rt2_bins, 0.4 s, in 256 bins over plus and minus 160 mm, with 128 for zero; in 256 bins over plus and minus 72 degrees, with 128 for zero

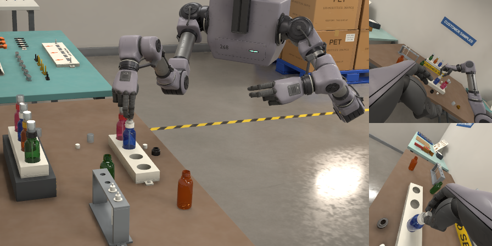R 676 -167 151, 1 1 -100, 94 34 1, 8, tips 15 35 124, 21 59 125, 5 58 125, -12 43 56, -28 40 51. L 501 202 251, -26 -90 -34, -96 27 0, 62, tips 15 -8 124, 24 -86 126, 5 -85 125, -11 -40 66, -27 -37 59. Base. Camera 2256 665 787, -87 -35 -35, -39 92 5

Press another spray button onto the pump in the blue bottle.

0 127 128 124 128 128 128 255 128 131 127 128 127 127 128 127 127 128 128 128 128 128 128 128 128 128 128 128 128 90 128 128 128 128 128 128 128 128 128 128 128 128 128 128 128 128 128 128
